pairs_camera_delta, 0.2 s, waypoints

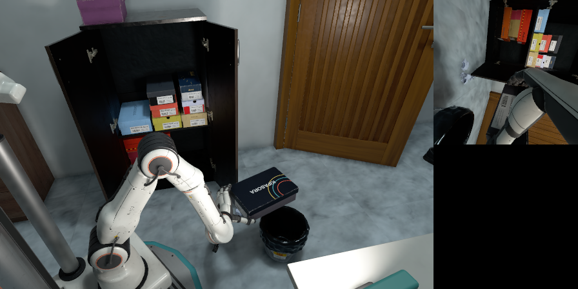R 108 294 1223, 72 10 69, -57 -48 67, 136, tips 22 -24 170, 30 154 172, 6 162 170, -18 166 163, -41 155 141. Base. Camera 1315, -5 -83 -56

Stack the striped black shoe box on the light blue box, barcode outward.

position x=+0 y=+0 z=+0 rotation rx=+0.1 ry=+0.0 rz=-0.1 thumb thumb_x=-7 thumb_y=+29 thumb_z=+6 index index_x=-2 index_y=-1 index_z=+0 middle middle_x=+1 middle_y=-11 middle_z=+2 ring ring_x=+1 ring_y=-16 ring_z=+6 little little_x=+3 little_y=+0 little_z=+0 | base forward=+1 left=+0 turn_left=+0.0
